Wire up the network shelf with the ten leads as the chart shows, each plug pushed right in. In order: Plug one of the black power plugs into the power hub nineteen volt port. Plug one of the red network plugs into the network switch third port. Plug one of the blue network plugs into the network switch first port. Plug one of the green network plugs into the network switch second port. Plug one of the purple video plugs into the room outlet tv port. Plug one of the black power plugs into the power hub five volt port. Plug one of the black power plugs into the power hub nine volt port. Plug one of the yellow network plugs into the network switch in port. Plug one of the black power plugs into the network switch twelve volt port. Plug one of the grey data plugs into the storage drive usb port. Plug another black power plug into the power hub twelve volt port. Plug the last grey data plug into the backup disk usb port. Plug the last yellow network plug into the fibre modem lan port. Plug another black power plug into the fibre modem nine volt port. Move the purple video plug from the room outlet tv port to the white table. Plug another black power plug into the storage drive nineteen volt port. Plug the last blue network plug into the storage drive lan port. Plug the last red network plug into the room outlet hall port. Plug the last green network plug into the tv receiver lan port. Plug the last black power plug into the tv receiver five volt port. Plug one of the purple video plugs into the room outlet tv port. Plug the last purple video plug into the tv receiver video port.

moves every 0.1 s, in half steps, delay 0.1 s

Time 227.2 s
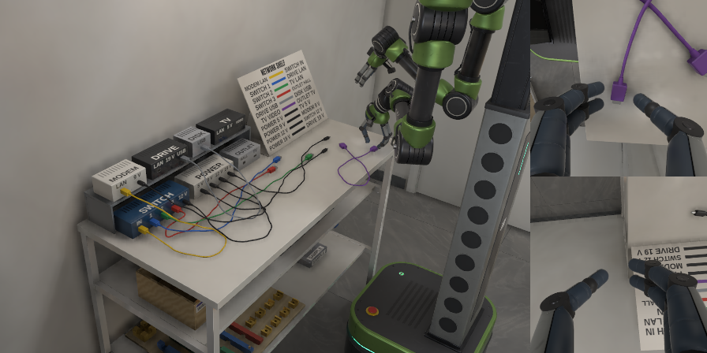C531 R606698769464590526442500419025t500479646i512520646m488521647e679689698 L612735711505600507419500559035t500527645i512474646m488474647e617689611

L502470498
hold
L500490498
hold
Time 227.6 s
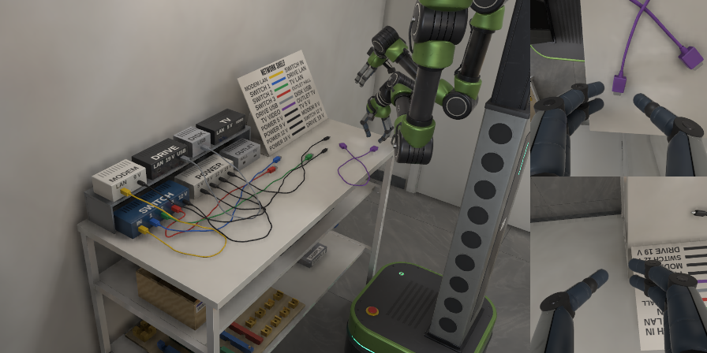C531 R606698769464590526442500419025t500479646i512520646m488521647e679689698 L612729711505600507419500559035t500527645i512474646m488474647e617689612

hold
hold
L484496507500502500500t500497500i500504500m500504500
L462496516500506500500t500496500i500505500m500505500
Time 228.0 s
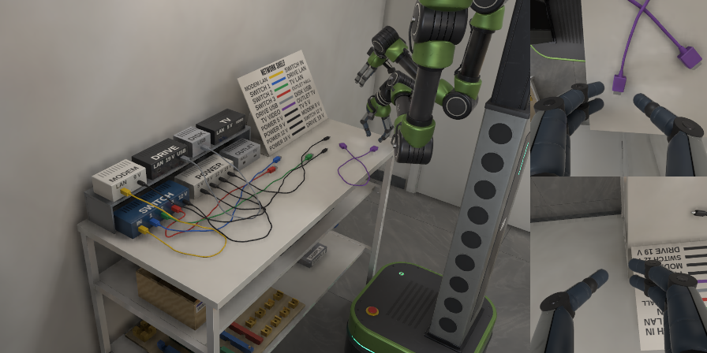C531 R606698769464590526442500419025t500479646i512520646m488521647e679689698 L612729711505600507419500559034t500526645i512475646m488475647e617689612

L425496534500510500500m500505500
L393496547500514500500t500496500i500505500m500505500
L368496558500516500500t500496500
L356496564500518500500t500499500i500499500m500501500
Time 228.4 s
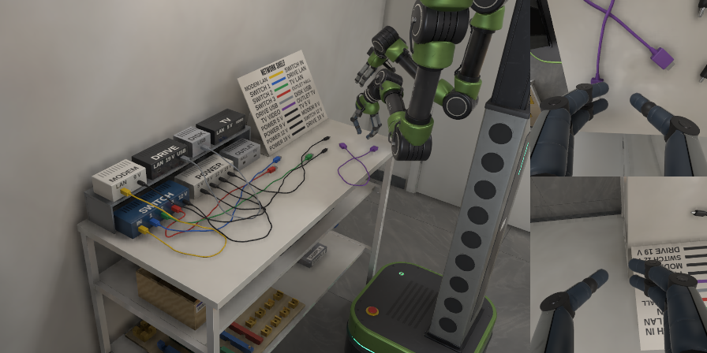C531 R606698769464590526442500419025t500479646i512520646m488521647e679689698 L598728718506600506423501564023t500521645i512481646m488481647e616688618

L352498565500518502500t500496499i500503499m500504499
L354498563502516502500t500498500i500501500m500501500
L375508554502514502500t500495499i500505499m500504499
L404518542502512500500t500489496i500509497m500509497
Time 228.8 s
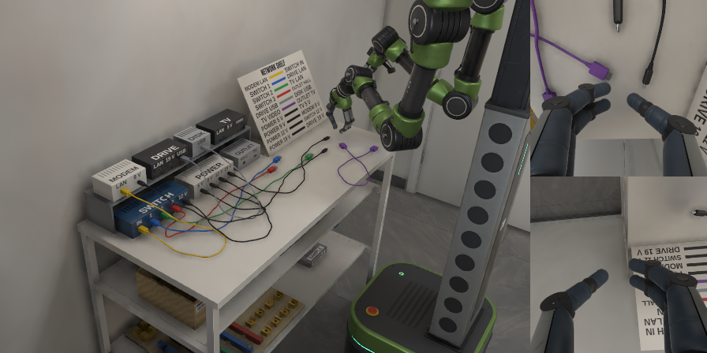C531 R606698769464590526442500419025t500479646i512520646m488521647e679689698 L575729728506600505430501571018t500518645i512483646m488483646e610685631

L441526524t500501501i500499501m500499501
L471524512m500496501
L489518502i500495502
hold
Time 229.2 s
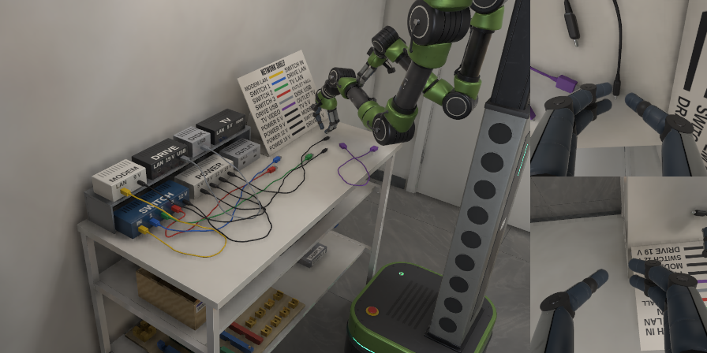C531 R606698769464590526442500419025t500479646i512520646m488521647e679689698 L568733731507600505432501573018t500518645i512483647m488483646e607684634

L500504498
hold
hold
hold
L506512499502500502500
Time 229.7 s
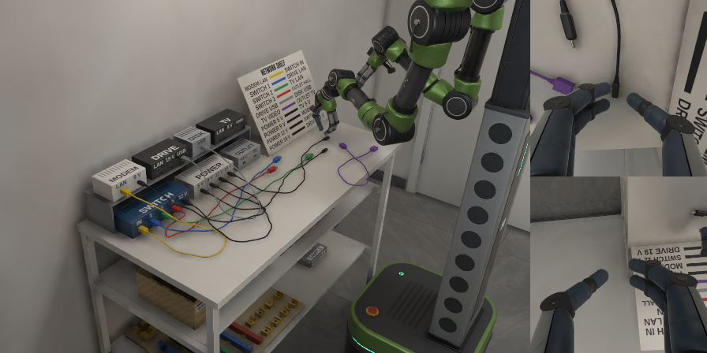C531 R606698769464590526442500419025t500479646i512520646m488521647e679689698 L568733731506600505432501573019t500519645i512482647m488482646e607684634

L509524498
L511536498
L506540499
L504538499
